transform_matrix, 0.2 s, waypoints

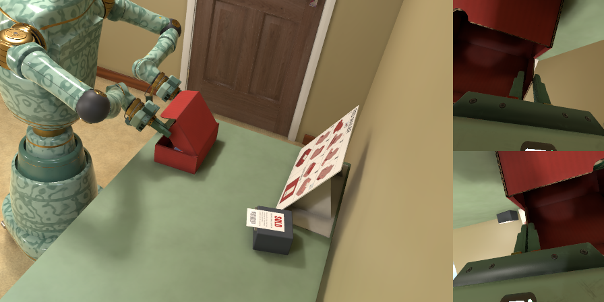R 514 -65 891, 91 -1 -42, 2 100 2, 2. L 512 149 891, 91 1 -42, -3 100 -4, 20. Base. Camera 965 -1319 1830, -15 79 -59, 94 29 15
right matrix: -0.415 0.018 0.909 0.514 0.029 1.000 -0.006 -0.065 -0.909 0.024 -0.416 0.891; gripper: 0.002
left matrix: -0.420 -0.027 0.907 0.512 -0.043 0.999 0.010 0.149 -0.907 -0.035 -0.421 0.891; gripper: 0.020
base: 0.000 0.000 0.000

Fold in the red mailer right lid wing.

right matrix: -0.434 0.012 0.901 0.514 0.031 1.000 0.002 -0.065 -0.900 0.029 -0.434 0.889; gripper: 0.000
left matrix: -0.451 -0.029 0.892 0.495 -0.049 0.999 0.008 0.152 -0.891 -0.040 -0.452 0.901
